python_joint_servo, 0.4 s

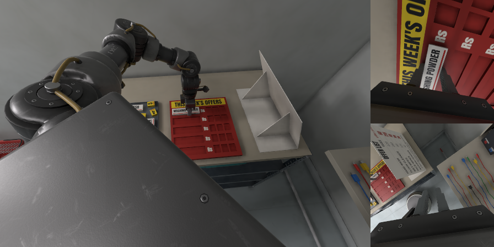R joints -55 147 69 82 -75 26 114, 624 -274 470, 23 19 -96, 47 -88 -6, 20. L joints 72 48 -105 86 -60 -10 -93, 490 397 30, 0 0 -100, -65 -76 0, 39. Torso joints 838. Base. Head 44 58. Camera 100 48 720, 38 37 -85, 70 -72 0
right.servo_j([-0.960, 2.560, 1.196, 1.428, -1.306, 0.457, 1.981])
right.gripper.move(0.020)
left.servo_j([1.263, 0.841, -1.840, 1.509, -1.054, -0.175, -1.632])
left.gripper.move(0.039)
torso.move(0.838)
base.move(0.000, 0.000, 0.000)
head.move(0.770, 1.007)

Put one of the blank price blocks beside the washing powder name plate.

right.servo_j([-0.959, 2.560, 1.196, 1.430, -1.306, 0.456, 1.982])
left.servo_j([1.273, 0.850, -1.836, 1.525, -1.065, -0.174, -1.625])
left.gripper.move(0.054)
head.move(0.767, 1.006)
